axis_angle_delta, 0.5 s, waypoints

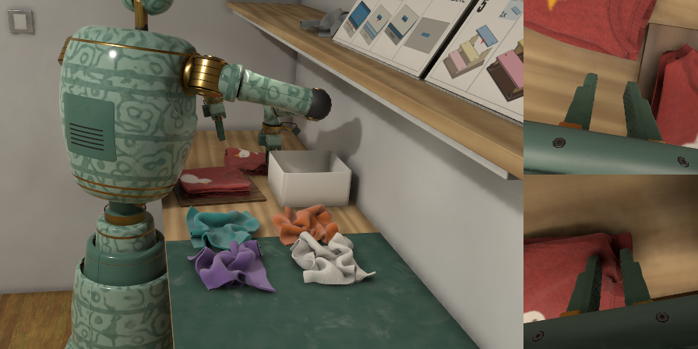R 447 -263 34, 6 5 -100, -76 -64 -8, 21. L 367 -113 131, 13 -16 -98, -77 -64 0, 29. Base. Camera -1251 -1095 693, 84 42 -35, 47 -88 5

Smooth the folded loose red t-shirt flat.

right position: -1.7 -1.2 1.5; rotation: -0.66 0.75 0.00 7.9; gripper: 2.4
left position: 0.0 0.0 0.0
